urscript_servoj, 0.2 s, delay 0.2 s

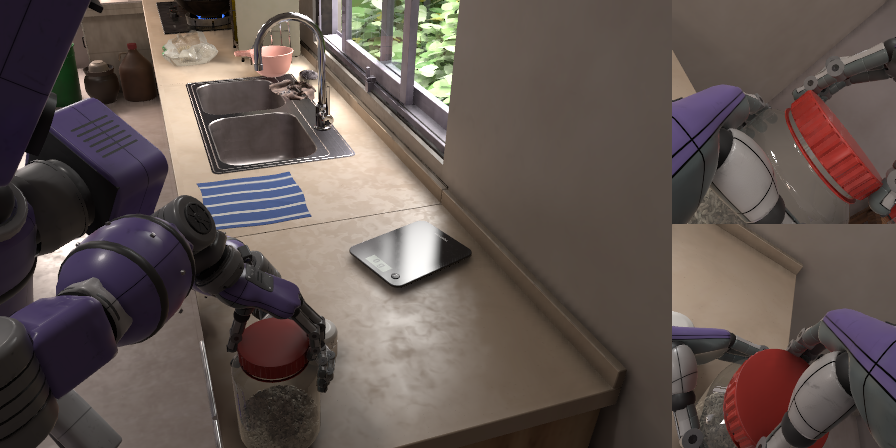R joints 135 7 -93 114 -116 75 -100, 416 152 167, 0 -1 -100, 84 54 0, 95, tips 16 -10 124, 21 99 126, 4 100 125, -13 96 122. L joints 4 31 14 130 97 -34 26, 410 159 110, 22 -97 -10, -97 -23 0, 96, tips 15 11 122, 21 -116 118, 4 -116 120, -13 -115 117. Torso joints 339. Camera 782 -361 742, -40 75 -52, 89 46 0
servoj([2.3568, 0.1165, -1.6251, 1.9812, -2.0188, 1.3093, -1.7464]) # right
rq_move(2) # right
set_thumb([0.016, -0.010, 0.124]) # right
set_index([0.021, 0.099, 0.126]) # right
set_middle([0.004, 0.100, 0.125]) # right
set_ring([-0.013, 0.096, 0.122]) # right
servoj([0.0649, 0.5422, 0.2445, 2.2699, 1.6862, -0.5915, 0.4587]) # left
rq_move(0) # left
set_thumb([0.015, 0.011, 0.122]) # left
set_index([0.021, -0.116, 0.118]) # left
set_middle([0.004, -0.116, 0.120]) # left
set_ring([-0.013, -0.115, 0.117]) # left
set_torso([0.339])

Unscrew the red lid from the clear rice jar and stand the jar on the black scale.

servoj([2.2715, 0.2601, -1.5829, 1.9046, -1.7270, 0.9588, -2.6566]) # right
rq_move(42) # right
set_thumb([0.012, 0.013, 0.128]) # right
set_index([0.020, 0.088, 0.127]) # right
set_middle([0.004, 0.090, 0.126]) # right
set_ring([-0.012, 0.092, 0.122]) # right
servoj([0.0665, 0.5436, 0.2459, 2.2675, 1.6911, -0.5947, 0.4577]) # left
set_thumb([0.015, -0.038, 0.120]) # left
set_index([0.021, -0.086, 0.125]) # left
set_middle([0.004, -0.093, 0.123]) # left
set_ring([-0.012, -0.102, 0.121]) # left
